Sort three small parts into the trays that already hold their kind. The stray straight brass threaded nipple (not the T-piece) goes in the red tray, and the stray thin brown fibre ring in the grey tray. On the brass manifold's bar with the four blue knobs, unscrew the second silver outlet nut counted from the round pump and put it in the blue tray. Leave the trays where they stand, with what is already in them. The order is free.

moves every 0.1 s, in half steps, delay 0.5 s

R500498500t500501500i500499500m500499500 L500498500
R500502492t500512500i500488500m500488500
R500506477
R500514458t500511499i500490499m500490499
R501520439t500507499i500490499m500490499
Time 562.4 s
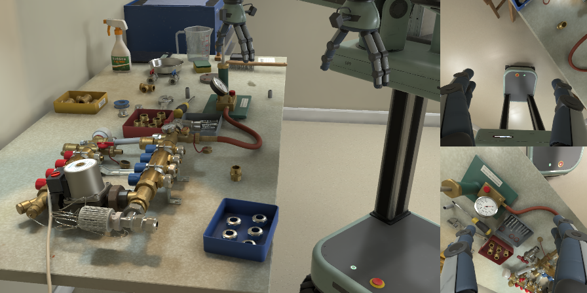C525 R509591610500600500560500420126t500425646i512574647m488574647e534536613 L569572494500600500440500580126t500575645i512426647m488426647e589519505

R499526424t500506500i500489500m500489500
R499530412t500506500i500488500m500488500
R499532407t500506500i500488500m500488500
R499532404t500507500i500488500m500488500
R499534401t500508500i500488500m500488500
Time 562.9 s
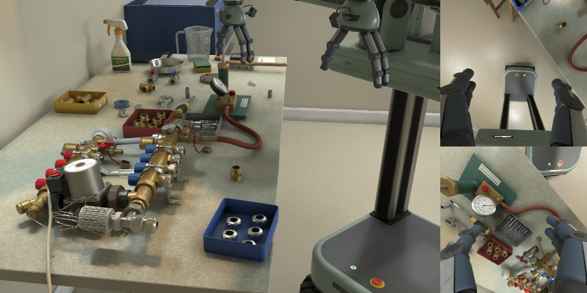C525 R509592609500600500560500420109t500436646i512562647m488562647e533536611 L569572494500600500440500580126t500575645i512426647m488426647e589519505

R499534401t500509500i500488500m500488500
R499534401t500509500i500488500m500488500
R499534404t500509500i500488500m500488500
R499534404t500509500i500495500m500495500
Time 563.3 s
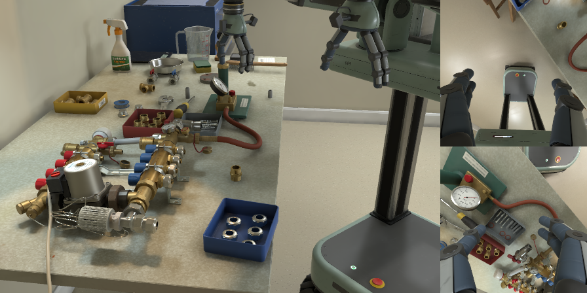C525 R509597595500600500560500420086t500445646i512548647m488548647e533540601 L569572494500600500440500580126t500575645i512426647m488426647e589519505

R498534402t500511500i500495500m500495500
R499534401t500512500
R499534401t500502499i500497499m500497499
R501534402t500510498i500491498m500491498
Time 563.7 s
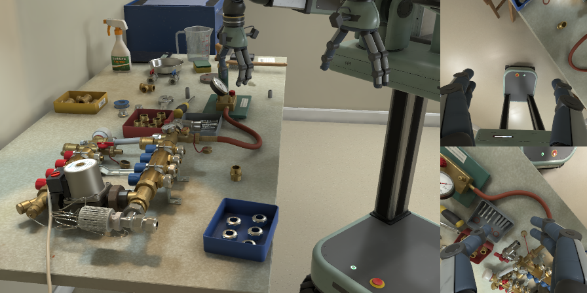C525 R509602579500600500560500420063t500454646i512534647m488534647e532544588 L569572494500600500440500580126t500575645i512426647m488426647e589519506

R499534404t500504499i500497499m500497499
R498534402t500512498i500493499m500493499
R498534402t500500501i500504501m500504501
R499532401
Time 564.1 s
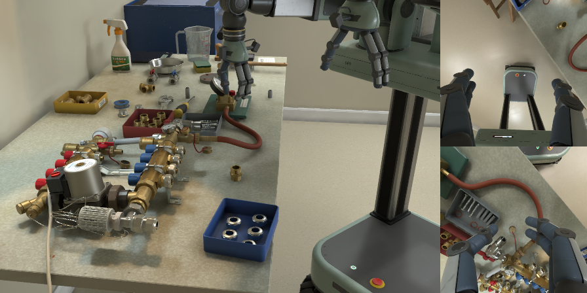C525 R509608564500600500560500420043t500467646i512527647m488527647e531549575 L569572494500600500440500580126t500575645i512426647m488426647e589519505

R501534402
R499534404
R499534404
R498532408
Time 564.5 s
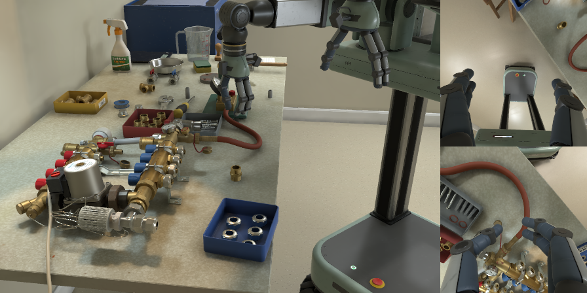C525 R509614548500600500560500420030t500474644i512521645m488521645e530553562 L569572494500600500440500580126t500575645i512426647m488426647e589519505

R499528418
R500522432
R501516448
R501510465
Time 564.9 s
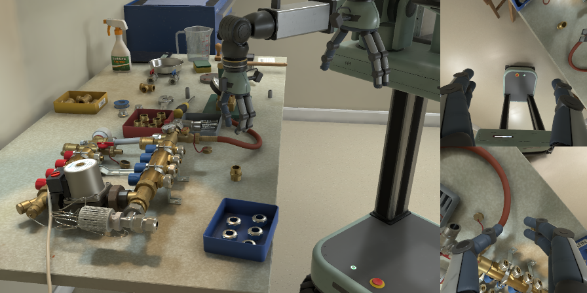C525 R509619532500600500560500420035t500473645i512525646m488525646e528558548 L569572494500600500440500580126t500575645i512426647m488426647e589519505

hold
hold
hold
hold
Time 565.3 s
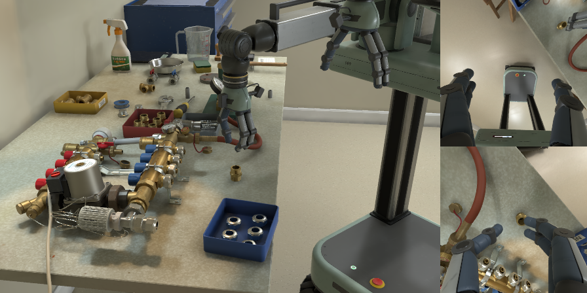C525 R509624519500600500560500420035t500473645i512525646m488525646e527562535 L569572494500600500440500580126t500575645i512426647m488426647e589519505

hold
hold
hold
hold
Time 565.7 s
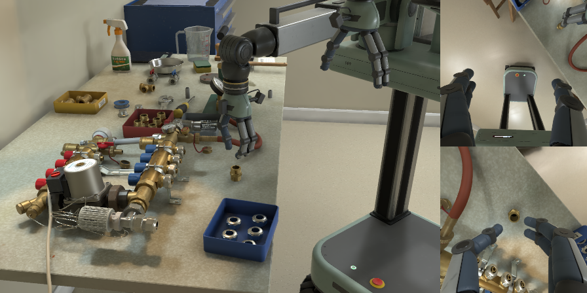C525 R509626514500600500560500420035t500473645i512525646m488525646e527564531 L569572494500600500440500580126t500575645i512426647m488426647e589519505

R500518503
R500540503
R500558503
R499560501
R500552503
R500540500
R501524501
hold
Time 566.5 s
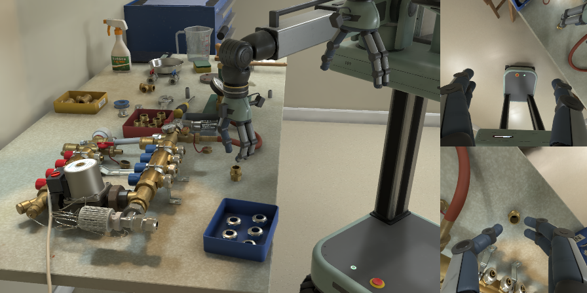C525 R509630515500600500560500420035t500473645i512525646m488525646e527566532 L569572494500600500440500580126t500575645i512426647m488426647e589519505

hold
hold
R500500500t500506500i500495500m500495500
R500498500t500502500i500499500m500499500
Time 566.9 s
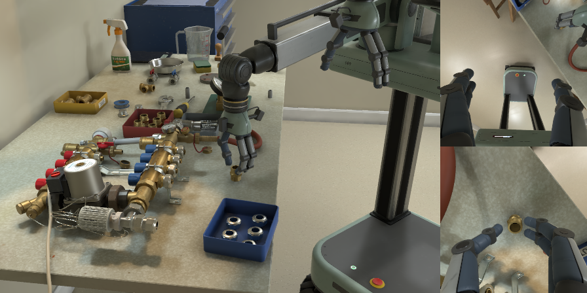C525 R509638515500600500560500420035t500473645i512525646m488525646e527573532 L569572494500600500440500580126t500575645i512426647m488426647e589519505

R500486500t500505499i500497500m500497500
R500468500t500505500i500496500m500496500
R499442501t500504500
R499420507t500504500i500496500m500496500
R493400527499500501500t500504500i500496500m500496500
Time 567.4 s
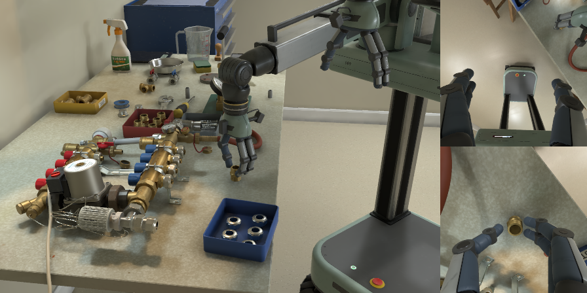C525 R509639515500600500560500420031t500475645i512524646m488523646e527574532 L569572494500600500440500580126t500575645i512426647m488426647e589519505

R488386547499500504500t500504500i500496500m500496500
R481382565497500506500t500499500i500500501m500500501
R478382574496500507500t500504499i500497499m500497499
R474388581496500507500t500501500i500498500m500498500
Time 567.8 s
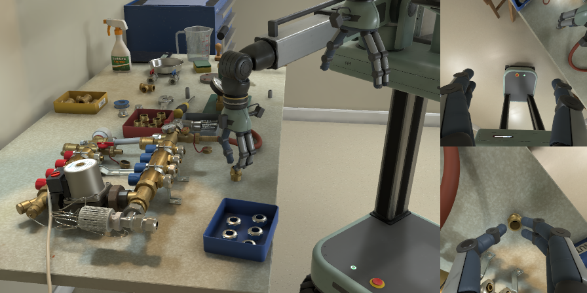C525 R509634515500600500560500420023t500480645i512520646m488520646e527571532 L569572494500600500440500580126t500575645i512426647m488426647e589519505

R468392586496500507500t500503499i500497499m500497499
R458404594497500506500t500506498i500495498m500495498
R447414599497500506500t500499500i500501500m500501500
R436432605496500507500t500501500i500499500m500499500
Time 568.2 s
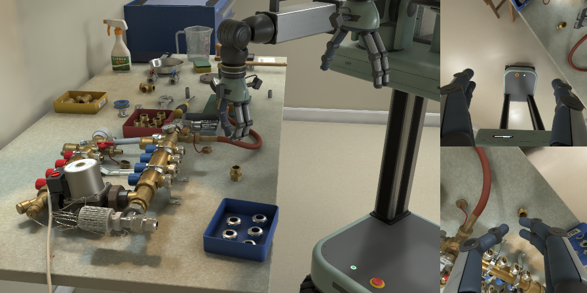C525 R506616522498600499560500420017t500483645i512517647m488517647e527557538 L569572494500600500440500580126t500575645i512426647m488426647e589519505

R427450608496500507500t500504499i500496499m500496499
R419470608496500507500t500508497i500493498m500493498
R413484608496500507500
R407500605496500507500t500494503i500504502m500504502
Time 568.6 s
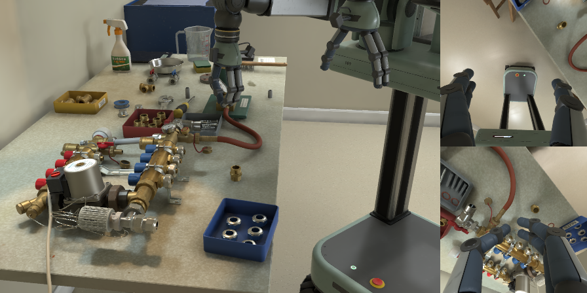C525 R501600536494600496560500420008t500488644i512513645m488513645e525543551 L569572494500600500440500580126t500575645i512426647m488426647e589519505

R406514604496500507500
R406530598496500507500
R406542593496500507500t500497501
R406558584496500507500
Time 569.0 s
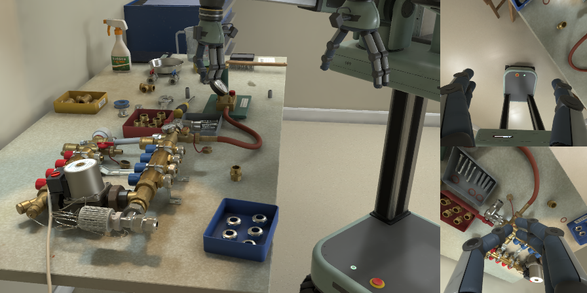C525 R489592552491599493560500420000t500492642i512509644m488509644e518536566 L569572494500600500440500580126t500575645i512426647m488426647e589519505

R407572577496500507500
R411584567497500509500
R416592560497500509500
R420594553
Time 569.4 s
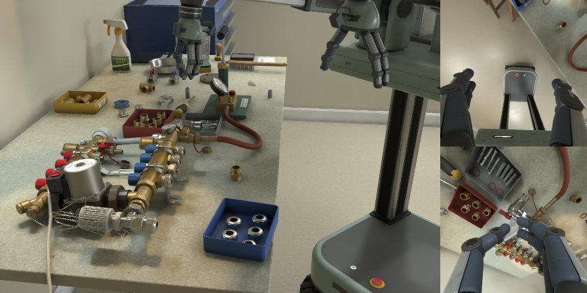C525 R474594569487599491560500420011t500485646i512514646m488514646e506537581 L569572494500600500440500580126t500575645i512426647m488426647e589519505

R425590547497500506500
R438576540497500506500
R455558529
R473534519
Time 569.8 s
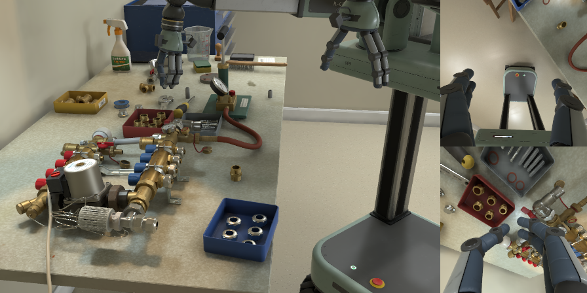C525 R459606581484598488560500420012t500485646i512514647m488514647e494546592 L569572494500600500440500580126t500575645i512426647m488426647e589519505

hold
hold
hold
hold
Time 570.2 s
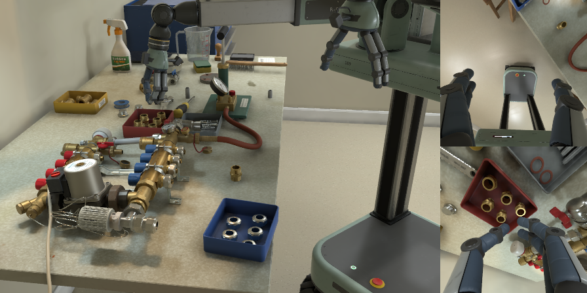C525 R447620588481597487560501420012t500485646i512514647m488514647e484559599 L569572494500600500440500580126t500575645i512426647m488426647e589519505

hold
hold
R501498499
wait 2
R518478493500506500500t500488500i500512500m500512500
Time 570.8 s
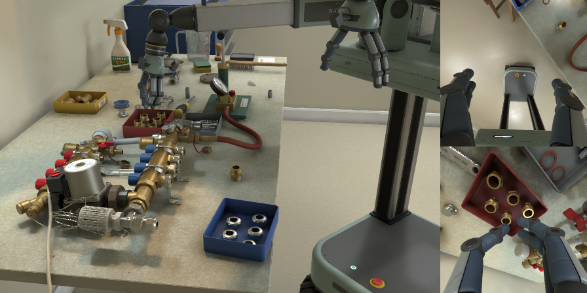C525 R444623590480597487560501420012t500485646i512514647m488514647e481563602 L569572494500600500440500580126t500575645i512426647m488426647e589519505

R535456487500510497500
R559426480500516497500
R576406474500520494500
R589394473501524493500
R595386470501526490500
R596386468501526490500
R597386467501528490500
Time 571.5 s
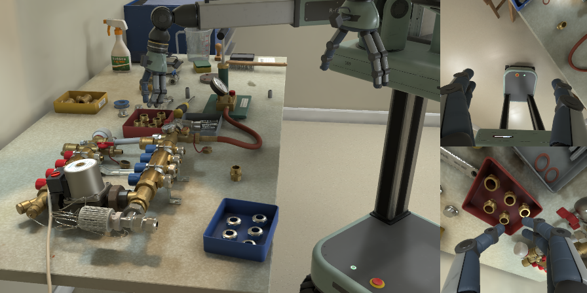C525 R447620589480597487558501418031t500475646i512523647m488523647e483561601 L569572494500600500440500580126t500575645i512426647m488426647e589519505

R599392460501528493500
R602400451503528491500
R606414438501528490500
R607428426501528490500
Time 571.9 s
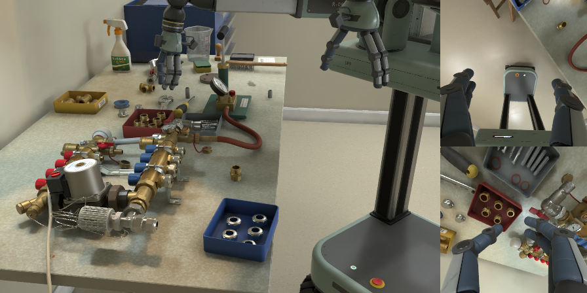C525 R461604584482598490547499411036t500473646i512526647m488526647e495548596 L569572494500600500440500580126t500575645i512426647m488426647e589519505

R608446413501528490500
R608464402501528490500
R601480392501528490500
R593496383500528492500
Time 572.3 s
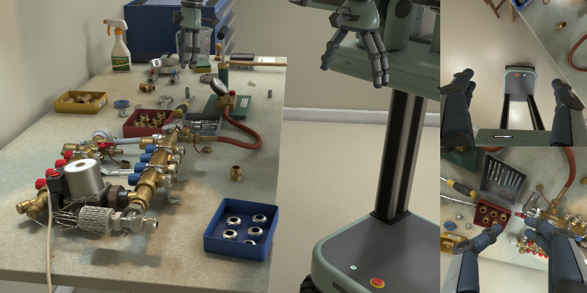C525 R477587578485599494532499405036t500473646i512526647m488526647e508533590 L569572494500600500440500580126t500575645i512426647m488426647e589519505

R580508374500528492500
R566520368500528492500
R549532362501530490500
R530542361501528490500
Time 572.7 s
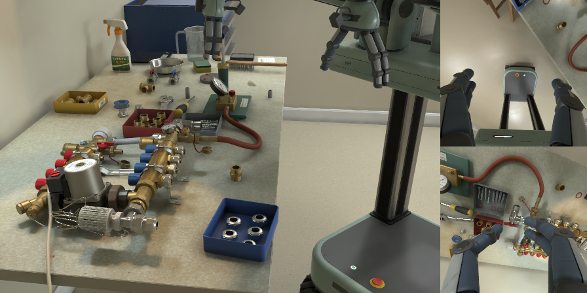C525 R494578564489599496517498401036t500473646i512526647m488526647e521525578 L569572494500600500440500580126t500575645i512426647m488426647e589519505

R513550364501528490500
R501552371500526492500
R496546393500520494500
R494536418499516496500
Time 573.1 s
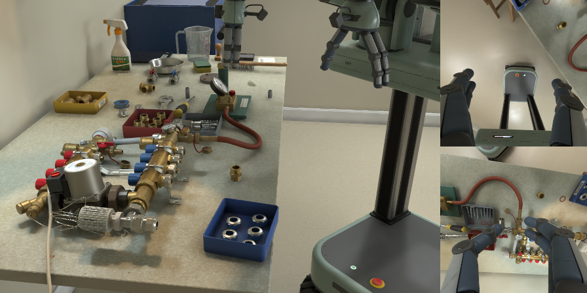C525 R507580544493600498501498400036t500473646i512526647m488526647e530525561 L569572494500600500440500580126t500575645i512426647m488426647e589519505

R498520451
hold
R501502493
hold
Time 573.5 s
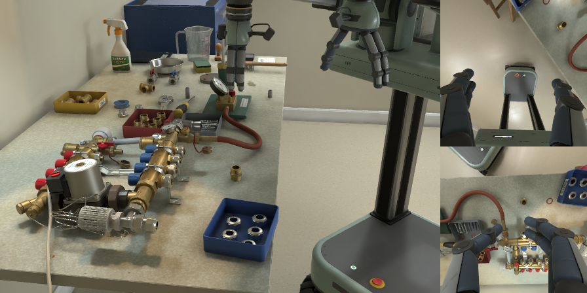C525 R510588523499600500486500401036t500473646i512526647m488526647e529530541 L569572494500600500440500580126t500575645i512426647m488426647e589519506

hold
hold
hold
R499498501
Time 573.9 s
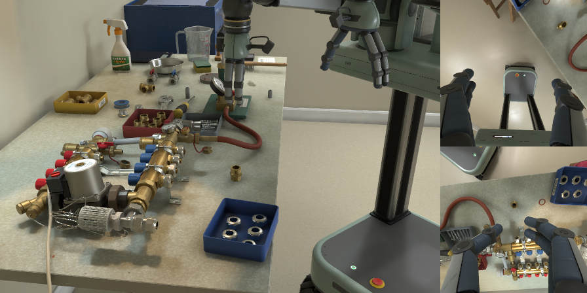C525 R509591515500600500480500402036t500473646i512526647m488526647e527534532 L569572494500600500440500580126t500575645i512426647m488426647e589519505

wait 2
R499502501 L500502500
R499510501e500512500 L500512500e501512499
R500526503e500528500 L500526500e500528500
R501542501e500544500 L501544501e501546501
R501558501e500560500 L501558501e500560500
R500562500e499562499 L500562500e501562501
R500562500e499564499 L500562500e500562500
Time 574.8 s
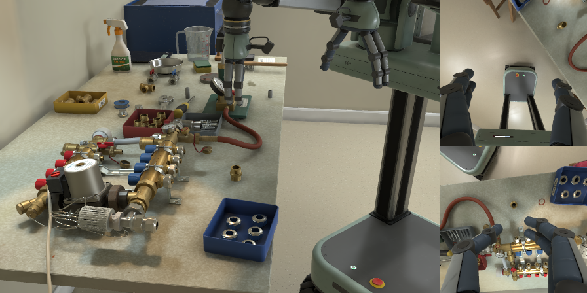C525 R509592515500600500481500402036t500473646i512526647m488526647e527534532 L569572494500600500440500580126t500575645i512426647m488426647e589519505

R500558500e499560499 L500558500e500560500
R500558500e499560499 L500558500e500560500
R500560500e499562499 L500560500e500562500
R500560500e499562499 L500560500e500562500
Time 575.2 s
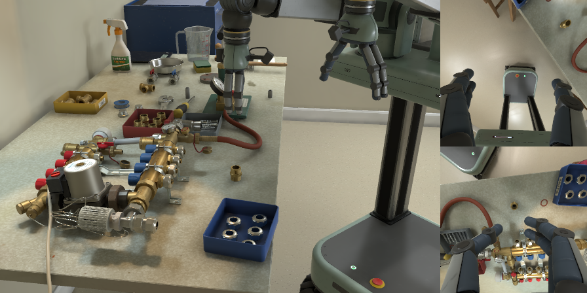C525 R509599515500600500481500402036t500473646i512526647m488526647e527540532 L569579494500600500440500580126t500575645i512426647m488426647e589525506

R500558500e499560499 L500558500e500560500
R500556500e501558499 L501556501e500558500
R500550500e501552499 L501550501e500552500
R500546500e501548499 L501546501e500548500
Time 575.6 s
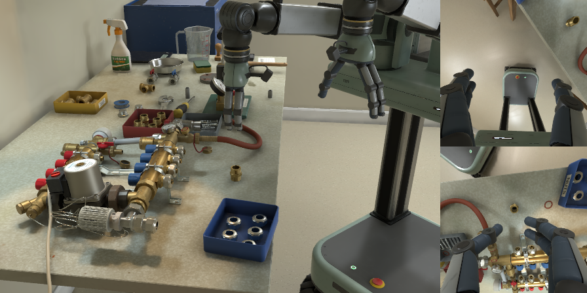C525 R509609515500600500481500402036t500473646i512526647m488526647e527550532 L569589494500600500440500580126t500575645i512426647m488426647e589535506

R501540501e500542500 L500540500e500542500
R501530501e500534500 L500530500e500534500
hold
R500504500
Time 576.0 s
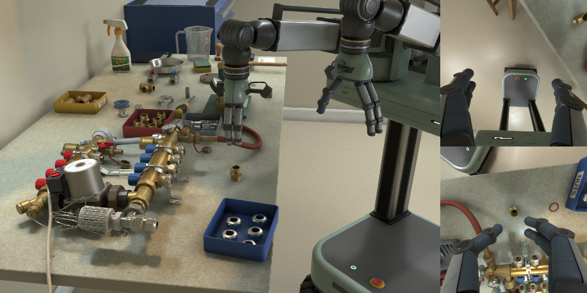C525 R509619515500600500481500402036t500473646i512526647m488526647e527560532 L569599494500600500440500580126t500575645i512426647m488426647e589545506

hold
hold
hold
R500522500
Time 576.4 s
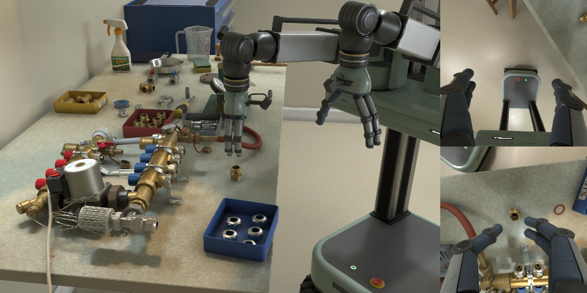C525 R509625515500600500481500402036t500473646i512526647m488526647e527567532 L569605494500600500440500580126t500575645i512426647m488426647e589552506

R500544500
R500562500
R500564500
R503556500
R503542500
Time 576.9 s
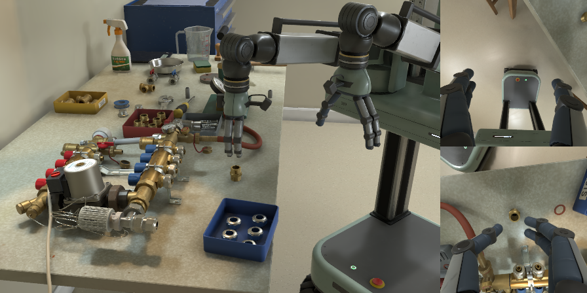C525 R509625515500600500481500402036t500473646i512526647m488526647e527568532 L569605494500600500440500580126t500575645i512426647m488426647e589553506

R501526501
R500510500
hold
hold
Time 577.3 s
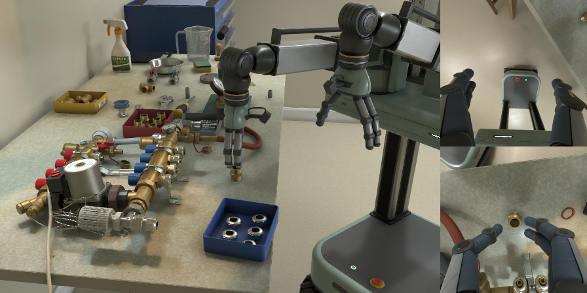C525 R509634515500600500481500402036t500473646i512526647m488526647e527575532 L569606494500600500440500580126t500575645i512426647m488426647e589553506

Rt500506500i500494500m500494500
Rt500502500i500499500m500499500
Rt500506498i500496499m500496499
Rt500506500i500495500m500495500
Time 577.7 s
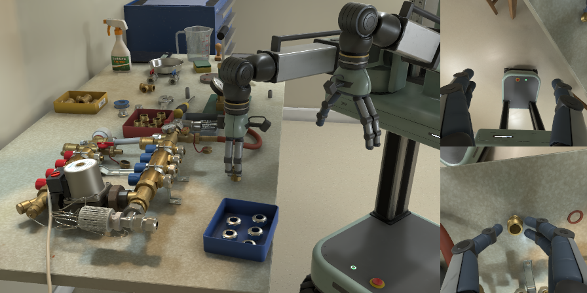C525 R509639515500600500481500402036t500473646i512526647m488526647e527580532 L569606494500600500440500580126t500575645i512426647m488426647e589553506

Rt500505500
Rt500503501
Rt500504500i500495500m500495500
Rt500502500i500499500m500498500
Rt500505498i500496499m500496499
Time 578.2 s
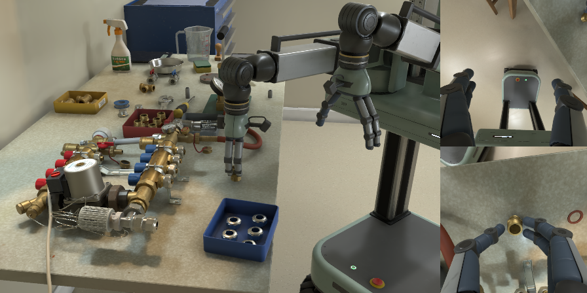C525 R509639515500600500481500402028t500478645i512523646m488523646e527580532 L569606494500600500440500580126t500575645i512426647m488426647e589553506

Rt500509497i500494498m500494498
Rt500509496m500493497
Rt500509497i500493498m500492498
R500500500
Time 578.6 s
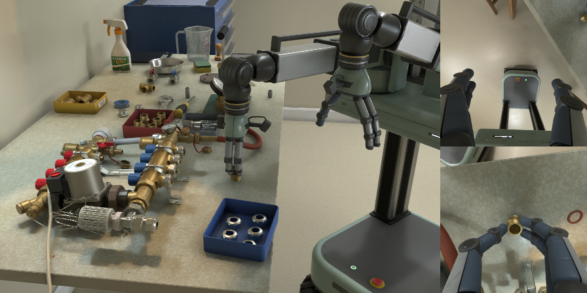C525 R509639515500600500481500402019t500482646i512517647m488518647e527580532 L569606494500600500440500580126t500575645i512426647m488426647e589553506

Rm500492497
Rt500509497i500493498
Rm500492497
hold
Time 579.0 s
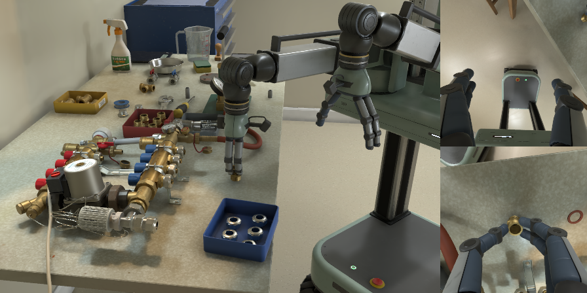C525 R509639515500600500481500402016t500484645i512516646m488517646e527579532 L569606494500600500440500580126t500575645i512426647m488426647e589553506

R500492500t500510496
R500480500
R499456501
R497428506
R486404520500508503500
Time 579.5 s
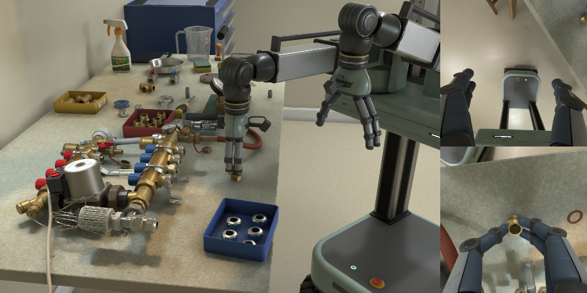C525 R509639515500600500481500402015t500484645i512516646m488517646e527580532 L569606494500600500440500580126t500575645i512426647m488426647e589553506

R472394543499520504500
R454390564497532509500
R444394580496538510500
R437400587496542510500
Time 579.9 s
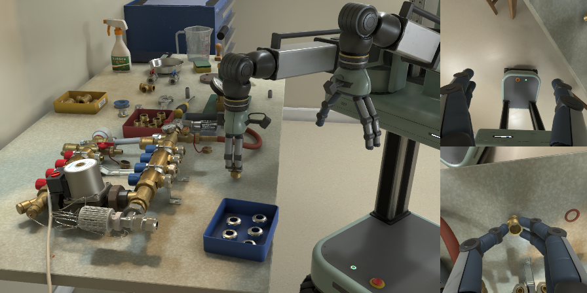C525 R509635515500600500481500402015t500484645i512516646m488517646e527578532 L569606494500600500440500580126t500575645i512426647m488426647e589553506

R434408592496542510500
R429418598496544510500
R426432604496544510500
R420448609496544510500
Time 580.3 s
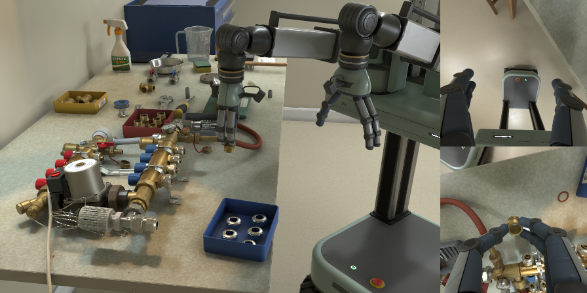C525 R504619521497600499470498405015t500484645i512516646m488517646e525565537 L569606494500600500440500580126t500575645i512426647m488426647e589553505

R419464614496544510500
R416478617497542511500t500509497i500492497m500492497
R415488618497542511500
R415496618497542511500
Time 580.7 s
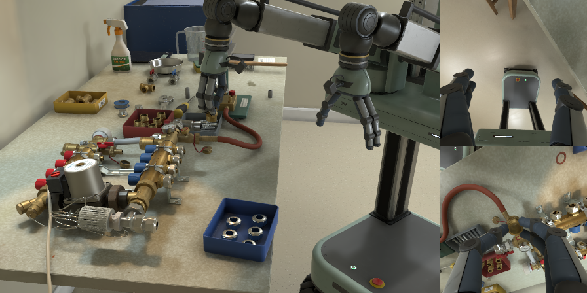C525 R493605536491600498449493414015t500484645i512516646m488517646e519552549 L569606494500600500440500580126t500575645i512426647m488426647e589553505

R415504618496542513500
R416512617494542511500
R416522617494544511500 L501498499
R416530614496544510500
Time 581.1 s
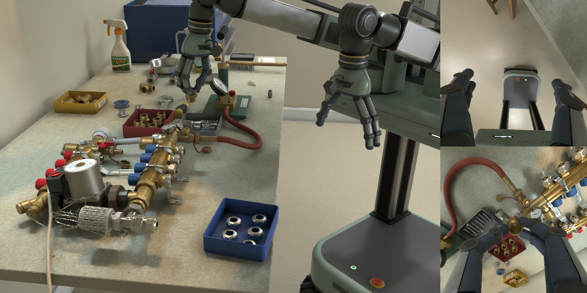C525 R480599554485599498430488429015t500484645i512516646m488516646e511547564 L569606494500600500440500580126t500575645i512426647m488426647e589553505

R417542612497544511500
R420552609497544511500
R424562605496544513500
R427570599496542513500
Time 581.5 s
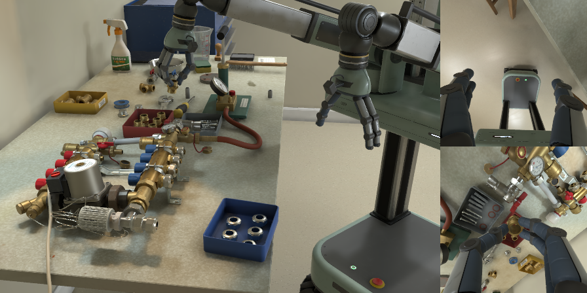C525 R466600573479598500417482447015t500484645i512516646m488516646e502547579 L569606494500600500440500580126t500575645i512426647m488426647e589553505

R431574592497540511500
R441570580497536509500
R455558563497528509500
R471538541497520506500
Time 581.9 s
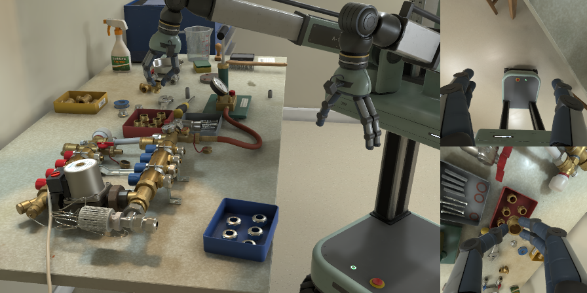C525 R452607590474597503408476470015t500484645i512516646m488516646e493553592 L569606493500600500440500580126t500575645i512426647m488426647e589553505

R486520523
R494506509
hold
hold
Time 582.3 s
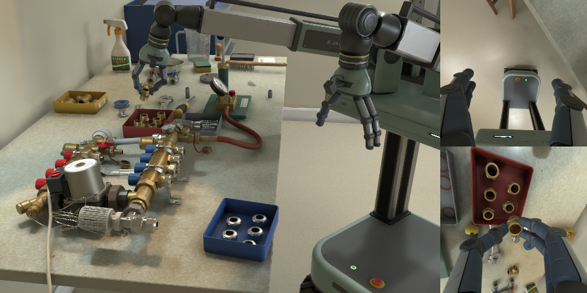C525 R441619605470595507405471491015t500484645i512516646m488516646e485564603 L569606493500600500440500580126t500575645i512426647m488426647e589553505

hold
hold
hold
R503496497
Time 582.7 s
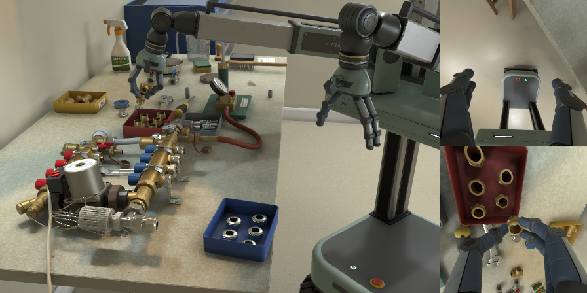C525 R438623609469595508405469497015t500484645i512516646m488516646e482568607 L569606493500600500440500580126t500575645i512426647m488426647e589553505

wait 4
R501514499500496500500
R504532499500490500500
R504550499
R504554499501492501500
R503548500
